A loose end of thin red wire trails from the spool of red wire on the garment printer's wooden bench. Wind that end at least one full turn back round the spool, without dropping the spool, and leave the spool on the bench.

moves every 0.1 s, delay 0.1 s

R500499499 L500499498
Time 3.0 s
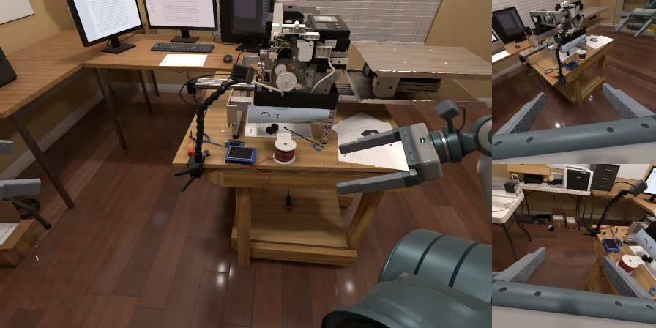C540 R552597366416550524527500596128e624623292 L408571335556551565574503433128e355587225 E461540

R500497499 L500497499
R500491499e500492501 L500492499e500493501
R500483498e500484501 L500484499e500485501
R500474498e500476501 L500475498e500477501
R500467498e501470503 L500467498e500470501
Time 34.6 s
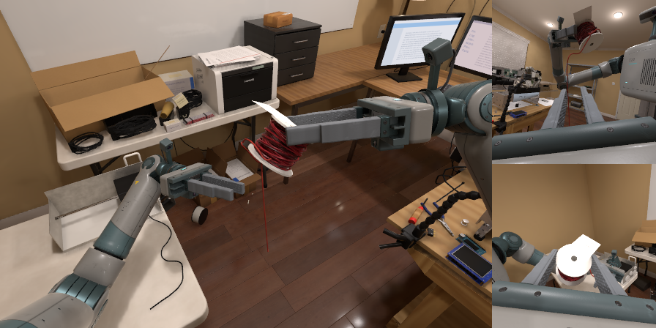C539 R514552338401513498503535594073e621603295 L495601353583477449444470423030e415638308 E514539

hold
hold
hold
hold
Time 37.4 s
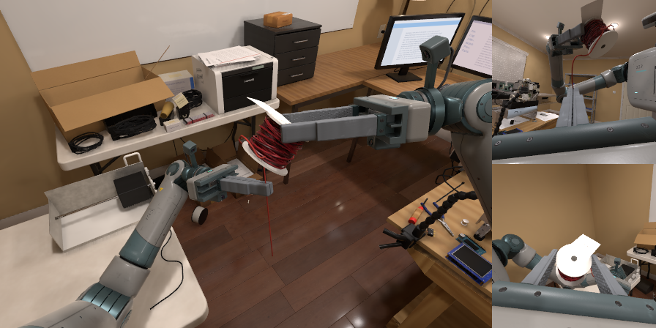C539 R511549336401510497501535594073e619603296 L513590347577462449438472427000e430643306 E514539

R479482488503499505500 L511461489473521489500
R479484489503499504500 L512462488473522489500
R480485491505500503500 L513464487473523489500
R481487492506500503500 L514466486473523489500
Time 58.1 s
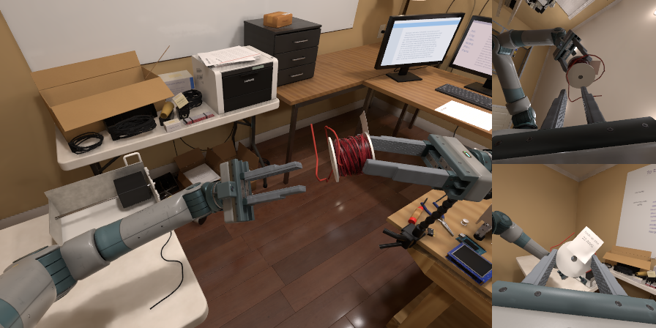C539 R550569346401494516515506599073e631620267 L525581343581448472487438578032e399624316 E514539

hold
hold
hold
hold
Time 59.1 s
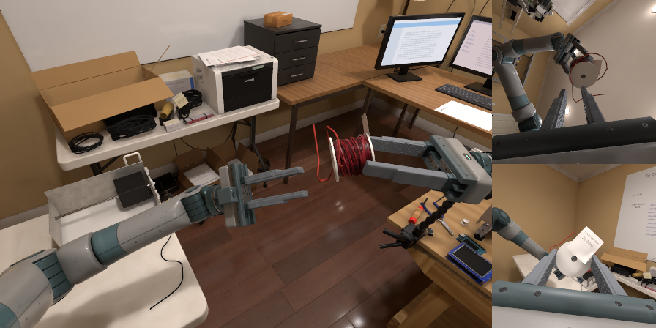C539 R550569347402494516516504599073e631621267 L527581341582447477480436574032e400628312 E514539

L524482487503488495500
L520485491
L513490495
L506494498500499500468
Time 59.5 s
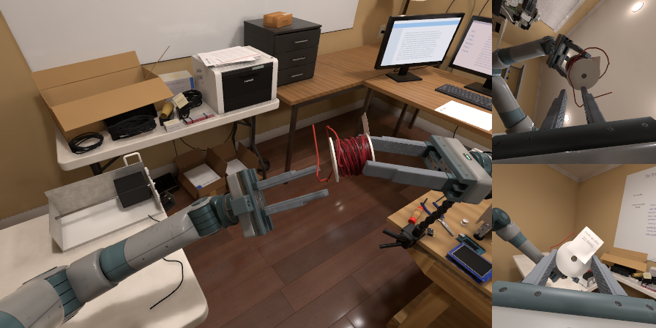C539 R550569347402494516516504599073e631621267 L534576338582444485468435569032e406633310 E514539

R499499499 L502497498
L500498498500500500500
hold
hold
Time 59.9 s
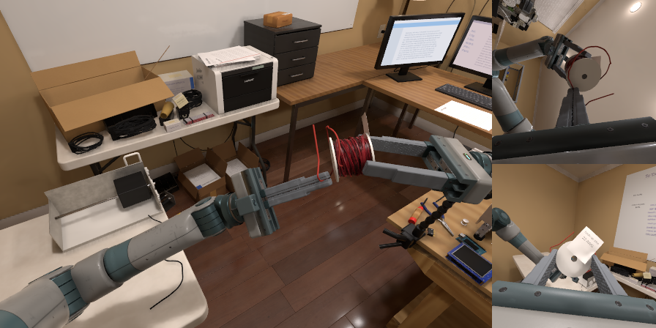C539 R550569347402494516516504599073e631621267 L536576337582444486467435569001e406633310 E514539

hold
R498498495501499500500 L500502492505500500500
R497497490502497500500 L500506484511499500500
R495497483503495499500 L500512472519498500500
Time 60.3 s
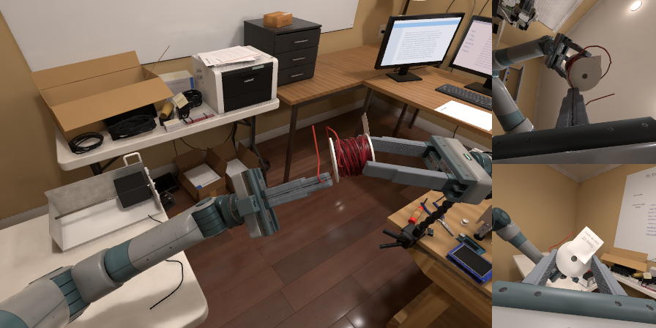C539 R550569346401494515515504599073e631621267 L536576336582445484467432566001e406633310 E514539

R494497477505493498500 L501517463525497499500
R491495472511492497500 L503520458531495496500
R489492470518491497500 L505518457533493492500
R489484473525493500500 L506503464528491487500
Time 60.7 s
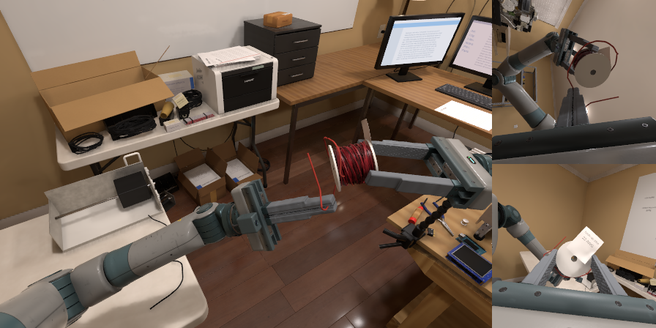C539 R548568338400495507507494600073e631621267 L537582324581449472462417542001e407635308 E514539

R491476478531496503500 L506486472520491482500
R493471483534499506500 L505472481510493480500
R495469486536501507500 L505464487502494480500
R498471489537503506500 L504464493495496482500
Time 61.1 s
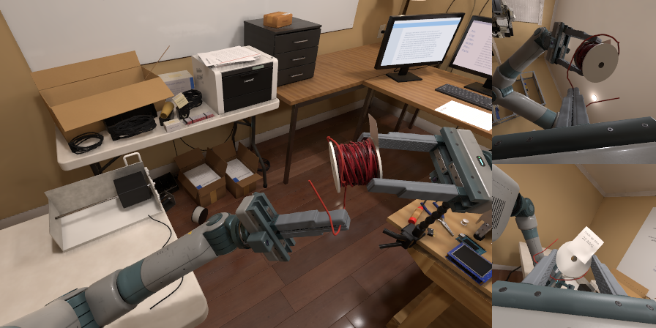C539 R546561333401489502506461592073e625625270 L539576317573439469444421524001e417643301 E514539

R499475491538504503500 L504467497491497485500
R502483494539506500500 L507474501487498490500
R504490496539507496500 L509483505485498495500
R506499497537508493500 L512494508485498501500
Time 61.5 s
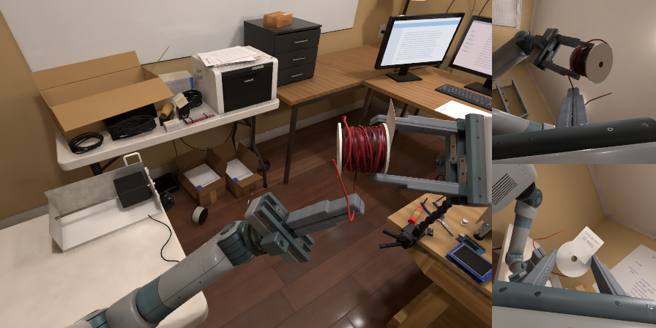C539 R546555331401487502511427568073e619627273 L541567317565427479433432530001e428650294 E514539

R507504498533507490500 L512503509486499505500
R506507499526506490500 L511507508488500506500
R505507500519504491500 L508508506491500506500
R503505499512502494500
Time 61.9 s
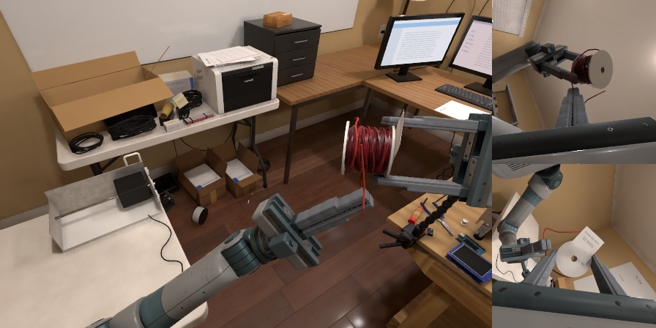C539 R548557331400495506507409541073e620626274 L545569320569428490437433539001e429651292 E514539

L502503501
L500501500
R499499499
hold
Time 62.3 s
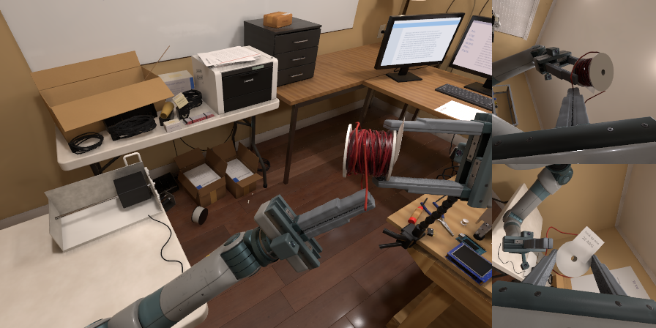C539 R549557331400498507504407536073e620626274 L546570321570429491438433541001e428651292 E514539

hold
R499499498505501497500 L499499499497502501500
R500499496511501494500 L500499500494504502500
R500501494520500488500 L501502501488507503500
R500503493527500484500 L502505503483509504500
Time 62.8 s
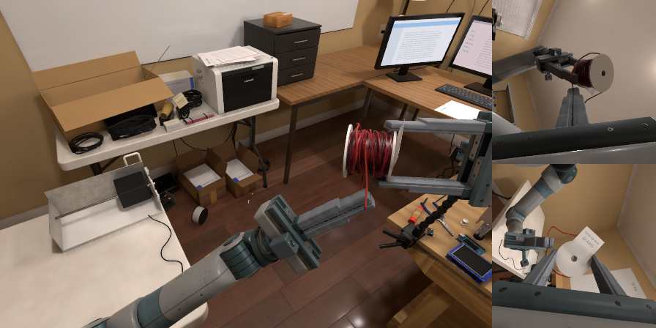C539 R549558330400502507500404527073e621624275 L546570321571430493440434546001e427650293 E514539

R499505495535500480500 L502507508478510503500
R499505499540500479500 L501508514474509502500
R498503506544501480500 L501507524471505499500
R497501514545502482500 L500506533470499496500
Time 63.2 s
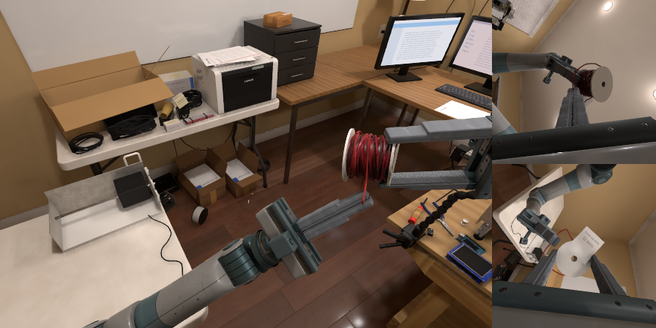C539 R549559330403519512479403487073e623619279 L547572325572431504447448567001e426652290 E514539

R495500521543504485500 L500505541470492493500
R494500525540506488500 L500507546471487492500
R495501526534507491500 L500507546474484493500
R496501524529507493500 L500507543478483494500
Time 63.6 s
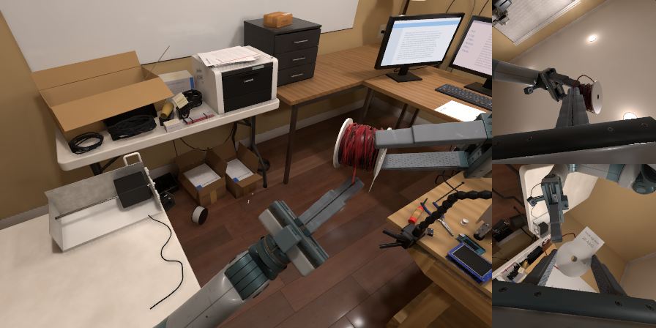C539 R548560337407524527465422449073e620619282 L547574338565431532437475573001e440658274 E514539

R497501520522506495500 L500506534483486496500
R497500515515505497500 L500505525488489498500
R498498507505503502500 L498499512494494498500
R498495501496501507500 L495493501499498498500
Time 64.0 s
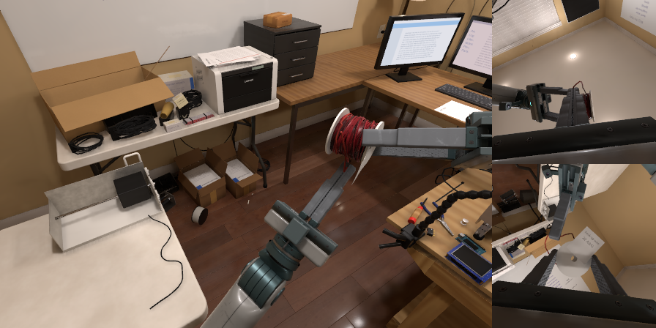C539 R547560343410522537459434437073e616622282 L547576348557435550427488567001e454660263 E514539

R499491496487500514500 L492486490503501497500
R499489493481498519500 L490481484506503497500
R500487491478498521500 L490480481507504497500
R501487492479497520500 L490481481508504497500
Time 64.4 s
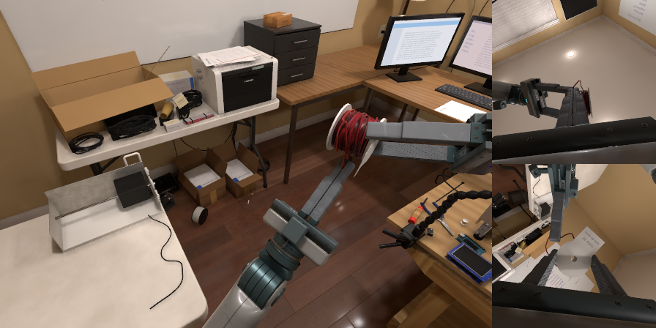C539 R547558341407512533471419450073e615625281 L545571344556431546428487568001e452660264 E514539

R502489494483497516500 L492485484506503497500
R502492495487498512500 L494489488505503498500
L496493492
R499496498496499503500
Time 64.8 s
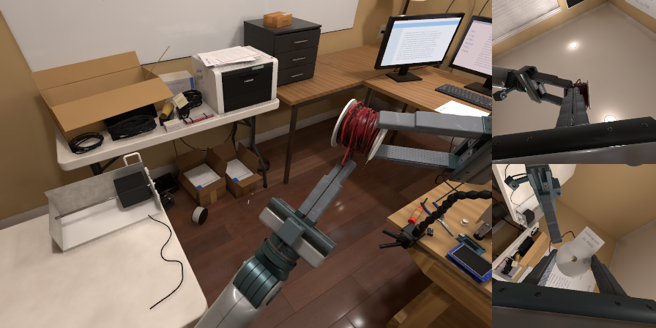C539 R548555340405504530485408464073e613627279 L543568340556428540430484570001e449660266 E514539

hold
R498498499
hold
hold
L498499499500500500520
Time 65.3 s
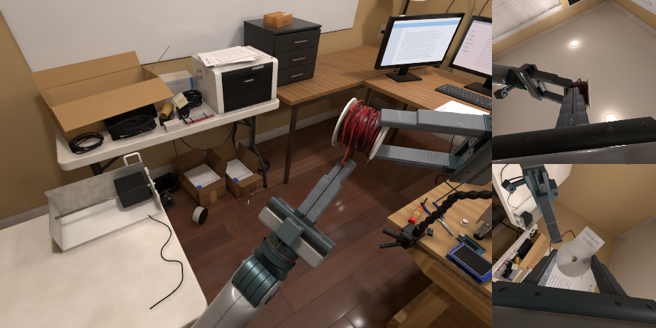C539 R548555340404503529486407465073e613627279 L543567340556427540430484570001e449660267 E514539

hold
hold
hold
L499499499
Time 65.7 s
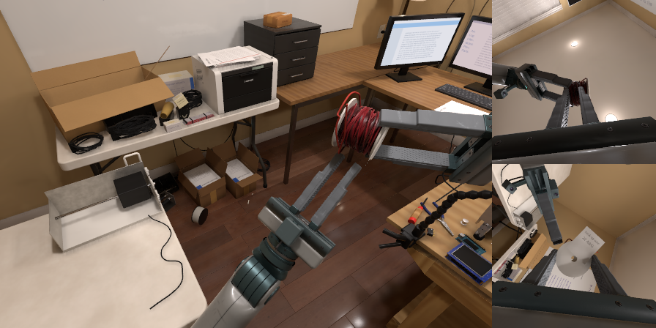C539 R548555340404503529486407465073e613627279 L543567340556427540430484570021e449660267 E514539

hold
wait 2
L497502497
L494506495
L490512490
